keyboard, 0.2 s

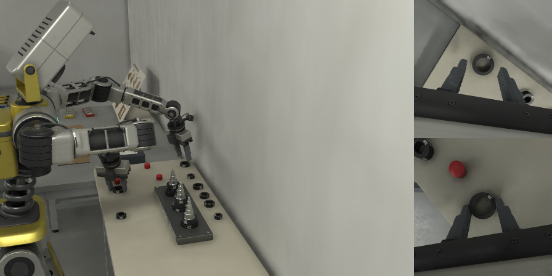R -325 796 1708, 6 93 36, 99 0 -16, 43. L -95 769 1954, 19 97 15, 63 0 -77, 54. Base. Camera 813, 0 33 94, 100 0 0

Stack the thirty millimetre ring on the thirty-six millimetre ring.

R> d1 r2 s1 x10
